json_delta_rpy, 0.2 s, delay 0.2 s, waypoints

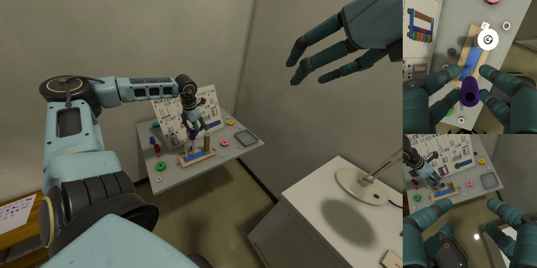R 447 75 532, 42 50 -76, 76 -65 0, 42, tips 19 -29 131, 19 29 131, -19 29 131, -19 -28 131. L 473 400 201, 17 -1 -99, -4 -100 0, 21, tips 19 19 131, 19 -19 131, -19 -18 131, -19 19 132. Base. Head 40 41. Camera 117 57 606, 57 49 -66, 65 -76 0

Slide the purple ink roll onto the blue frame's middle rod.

{"right": {"position": {"x": 0.5, "y": 0.4, "z": -0.8}, "rotation": {"roll": -0.4, "pitch": 0.1, "yaw": 0.4}, "index": {"index_x": 0.0, "index_y": 0.1, "index_z": -0.1}, "middle": {"middle_x": 0.0, "middle_y": -0.9, "middle_z": -0.8}, "ring": {"ring_x": 0.0, "ring_y": -0.3, "ring_z": 0.1}}, "left": {"position": {"x": -1.7, "y": 0.7, "z": -20.7}, "rotation": {"roll": -0.3, "pitch": -8.2, "yaw": 0.0}, "thumb": {"thumb_x": 0.0, "thumb_y": 0.2, "thumb_z": 0.0}, "index": {"index_x": 0.0, "index_y": -0.3, "index_z": 0.1}, "middle": {"middle_x": 0.0, "middle_y": 10.7, "middle_z": -3.2}, "ring": {"ring_x": 0.0, "ring_y": -10.7, "ring_z": -3.8}}, "base": {"forward": 0.0, "left": 0.1, "turn_left": 0.0}}
